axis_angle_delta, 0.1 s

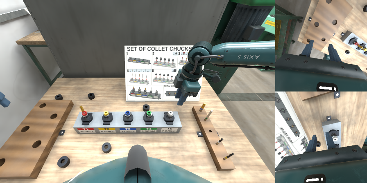R 448 -179 135, -1 7 -100, -100 -1 1, 30. L 338 442 232, 0 0 -100, 30 -95 0, 50. Base. Head 0 44. Camera 111 0 507, 72 0 -69, 0 -100 0

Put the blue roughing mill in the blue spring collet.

right position: 0.7 -5.2 -0.3; rotation: -1.00 0.01 -0.02 1.5
left position: 0.0 0.0 0.0
base: 0.0 0.0 0.0
